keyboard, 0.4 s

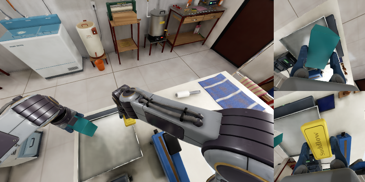R -46 446 157, 0 100 1, 94 0 33, 54. L -291 445 113, 0 100 0, 35 0 94, 59. Base. Camera 690, 0 84 55, 100 0 0

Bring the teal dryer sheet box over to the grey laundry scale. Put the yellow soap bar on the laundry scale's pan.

R> x4 L> d11 f7 s8 q2 x3
